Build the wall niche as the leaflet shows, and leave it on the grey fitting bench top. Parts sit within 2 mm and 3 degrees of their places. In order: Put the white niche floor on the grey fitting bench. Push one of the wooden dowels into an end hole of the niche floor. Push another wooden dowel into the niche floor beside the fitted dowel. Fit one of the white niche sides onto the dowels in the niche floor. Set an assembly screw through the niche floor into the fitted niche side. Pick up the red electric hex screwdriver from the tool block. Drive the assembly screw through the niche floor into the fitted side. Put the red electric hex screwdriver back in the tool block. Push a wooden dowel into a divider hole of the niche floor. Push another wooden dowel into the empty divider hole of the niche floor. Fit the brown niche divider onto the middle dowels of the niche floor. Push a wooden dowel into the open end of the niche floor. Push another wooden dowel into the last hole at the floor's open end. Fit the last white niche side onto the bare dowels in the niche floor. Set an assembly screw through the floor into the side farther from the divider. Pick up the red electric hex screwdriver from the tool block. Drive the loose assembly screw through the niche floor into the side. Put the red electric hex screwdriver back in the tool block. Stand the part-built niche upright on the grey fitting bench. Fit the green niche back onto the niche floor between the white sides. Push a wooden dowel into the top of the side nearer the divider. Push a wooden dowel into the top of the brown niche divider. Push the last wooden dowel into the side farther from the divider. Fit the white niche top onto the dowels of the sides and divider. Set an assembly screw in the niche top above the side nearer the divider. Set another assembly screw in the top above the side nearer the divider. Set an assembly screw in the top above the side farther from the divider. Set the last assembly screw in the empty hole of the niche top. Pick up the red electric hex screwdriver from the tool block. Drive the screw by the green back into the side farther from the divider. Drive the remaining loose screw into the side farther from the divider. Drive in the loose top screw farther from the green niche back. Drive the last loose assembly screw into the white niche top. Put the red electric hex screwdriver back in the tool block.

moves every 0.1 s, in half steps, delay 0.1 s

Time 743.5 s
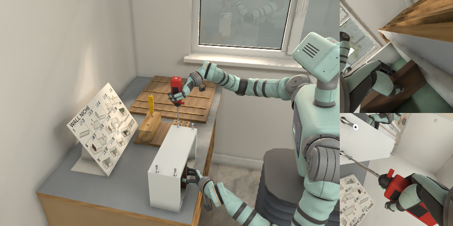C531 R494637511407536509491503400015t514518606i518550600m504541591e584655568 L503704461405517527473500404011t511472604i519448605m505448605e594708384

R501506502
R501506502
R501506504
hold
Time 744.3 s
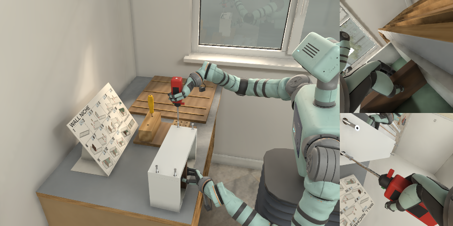C531 R494638511407536509492502400015t514518606i518550600m504541591e585656568 L503704461405517527473500404011t511472604i519448605m505448605e594708384

R499506502
hold
R501506502
hold
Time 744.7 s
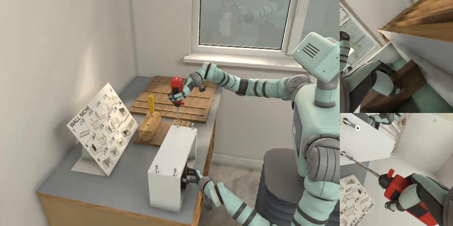C531 R494638511407536509492502400015t514518606i518550600m504541591e585656568 L503704461405517527473500404011t511472604i519448605m505448605e594708384

R499506502
R500508500
hold
hold
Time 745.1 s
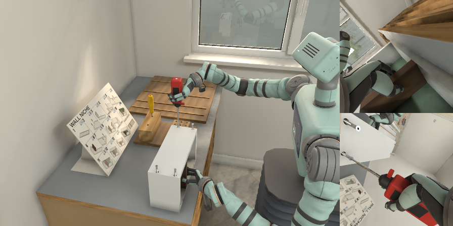C531 R494638511407536508492502400015t513518606i518550600m504541591e585656568 L503704461405517527473500404011t511472604i519448605m505448605e594708384

hold
hold
hold
hold
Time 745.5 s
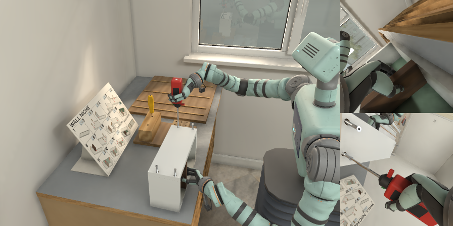C531 R494639511407536508492503400015t513518606i518550600m504541591e585656568 L503704461405517527473500404011t511472604i519448605m505448605e594708384

hold
hold
hold
hold
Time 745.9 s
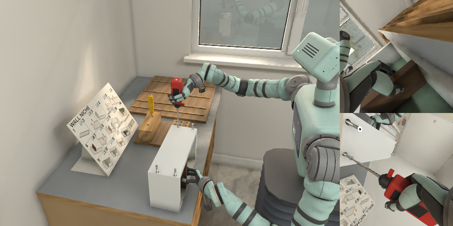C531 R494639511407536508492503400015t514518606i518550600m504541591e586656568 L503704461405517527473500404011t511472604i519448605m505448605e594708384

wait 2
R501500502
hold
R502502501
R500504500
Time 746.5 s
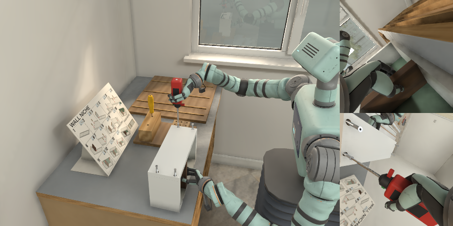C531 R494639512407536508492503400015t514518606i518550600m504541591e586656568 L503704461405517527473500404011t511472604i519448605m505448605e594708384

R499504502
R499504502502504501500
R499506502
hold
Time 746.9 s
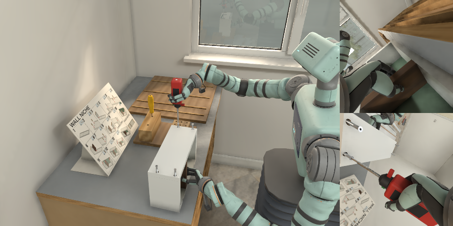C531 R494640512407536509492503400014t514519606i518550600m504541591e586657568 L503704461405517527473500404011t511472604i519448605m505448605e594708384

hold
R499506502
hold
R501504502
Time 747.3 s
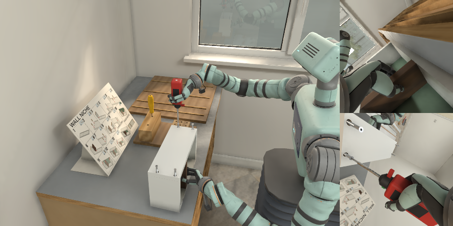C531 R494640512407536509492503400014t514519606i518550600m504541591e586657568 L503704461405517527473500404011t511472604i519448605m505448605e594708384

R501504502
hold
R499504502
hold
